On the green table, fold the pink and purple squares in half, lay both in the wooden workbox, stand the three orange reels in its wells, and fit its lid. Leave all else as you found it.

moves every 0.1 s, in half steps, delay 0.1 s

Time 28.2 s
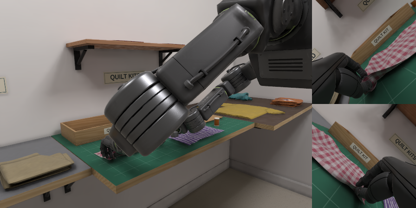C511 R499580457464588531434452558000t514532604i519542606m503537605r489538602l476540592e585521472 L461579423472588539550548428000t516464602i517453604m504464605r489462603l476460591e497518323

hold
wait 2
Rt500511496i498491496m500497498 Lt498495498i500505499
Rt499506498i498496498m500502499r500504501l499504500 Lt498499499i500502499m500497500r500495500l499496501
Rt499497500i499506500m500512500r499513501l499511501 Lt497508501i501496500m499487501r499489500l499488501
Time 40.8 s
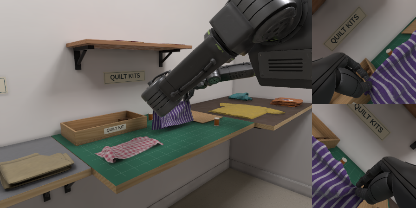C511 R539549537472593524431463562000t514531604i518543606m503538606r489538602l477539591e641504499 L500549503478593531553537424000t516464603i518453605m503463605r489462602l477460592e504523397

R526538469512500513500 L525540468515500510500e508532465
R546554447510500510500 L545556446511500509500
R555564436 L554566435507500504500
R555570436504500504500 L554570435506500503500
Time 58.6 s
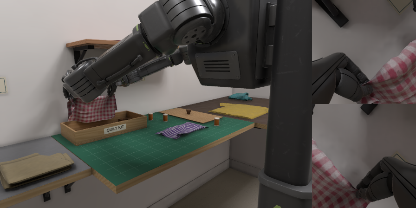C511 R436539531458585531431448551000t510529606i516539604m504540606r489538602l477540592e541488490 L401539500475585546540552425000t512471604i515461604m503464604r489461603l477460592e453511395

hold
L507498499
hold
hold
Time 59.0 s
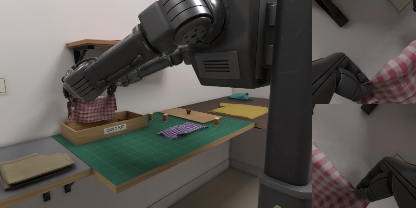C511 R436539531458585531431448551000t510529606i516539604m504540606r489538602l477540592e541488490 L401539500475585546540552425000t512471604i515461604m503464604r489461603l477460592e453511395

hold
hold
R504508499 L503508500
R503522500 L503520500
R501542501 L501540501
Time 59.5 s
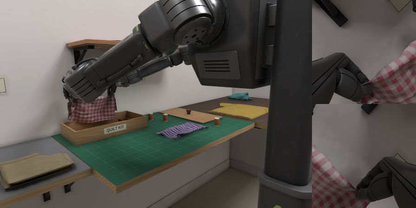C511 R436542531458585531431448551000t510529606i516539604m504540606r489538602l477540592e540490489 L401542501475585546540552425000t512471604i515461604m503464604r489461603l477460592e453511395

R503558500499500499500 L503558500
R509570492497500497500e484564454 L507570493496500498500
R517574483496502496500e495564463 L517574483494500497500
R527574474496502493500e510556482 L527572474493500496500
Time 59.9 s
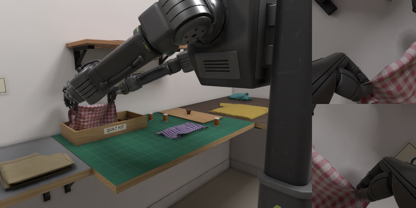C511 R436553530460587530431450552000t510529606i516539604m504540606r489538602l477540592e538499483 L401553500476586545541550424000t512471604i515461604m503464604r489461603l477460592e456514397

R536568465495500491500e523546503 L533568465490500496500
R538560461493500490500e527536510 L536562463489500494500
R538556461493500490500e524528510 L538556461487500493500
R535550464492500489500 L536548463487500493500
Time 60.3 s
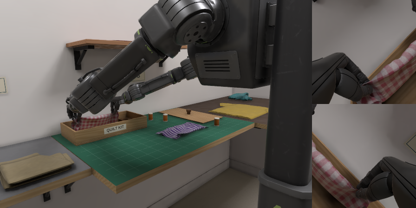C511 R442565524465590527428456554000t510529606i516539604m504540606r489538602l477540592e543507485 L407565493480590539542544421000t512471604i515461604m503464604r489461603l477460592e458520392

R533542465490500487500 L532542464486500494500
R533536465489500486500 L533538465485500493500
R530534465489500486500 L533534468485500493500
R530532468490500487500 L530530468485500493500
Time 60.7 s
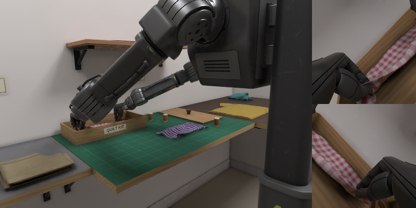C511 R448573517473594521425466556000t510529606i516539604m504540606r489538602l477540592e546508487 L413573487484594531544535417000t512471604i515461604m503464604r489461603l477460592e459524387

R527528471490500490500 L527528471487500493500
R522520476493500493500 L520520478490500493500
R516514485494500494500 L516514485493500496500
hold
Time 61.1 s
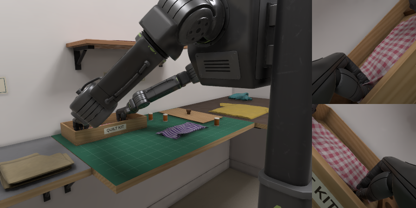C511 R452578513478596517423472558000t510529606i516539604m504540606r489538602l477540592e548510488 L416578482487596524546527415000t512471604i515461604m503464604r489461603l477460592e459526384

hold
hold
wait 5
Rt504520493i501493497m500496498r500502501l499502500 Lt502488496i502508497m501500500r500499500l499499500
Rt503509496i502502500m499504499r500508501l498508501 Lt501496498i503499500m500492501r500493500l498493501
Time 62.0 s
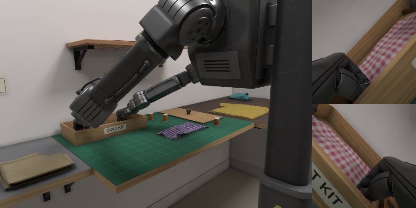C511 R452578512479596516423473558000t510529606i516539604m504540606r489538602l477540592e548510488 L417578482488596524546527415000t512471604i516461604m504464604r489461603l477460592e459526384

Rt503497499i502513502m499513500r500515501l498517501 Lt500504500i502488501m500487501r500485500l498485501
R503496500t502493499i500517502m499516500r500515501l500517500 Lt500507501i500483501m499484501r499484500l500483500
Rt502491499i500518500m500513499r501509499l501511499 Lt500508501i500483500m500488500r500489500l501489500
Ri500509498m500506499r500506499 Li500491500m500491501r500494500l501495499
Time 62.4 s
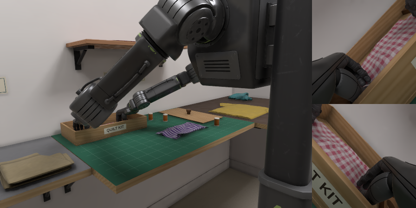C511 R452578513479596516423473558017t512524605i518552606m503555605r490554603l476557592e548509488 L417578482488596524546527415017t513476604i518446605m503448605r489445602l476443593e459526384

Rt500498500m500502500l501501500 Lt500502500m500496500l501498499
Ri500501500 Lm500498500
L501498499
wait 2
R501488499t500495500i500505500m500505500r500506500l500506500 L503486500t500506500i500495500m500494500r500494500l500494500
